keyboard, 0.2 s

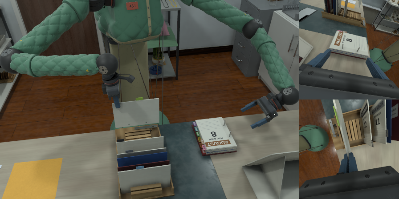R -167 736 909, 9 100 1, 14 0 -99, 3. L 453 885 964, -84 54 -10, -12 0 99, 110. Base. Camera 1012, -2 62 79, 100 3 0

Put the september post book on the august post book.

R> d9 r35 w4 i1 e1 l1 x3
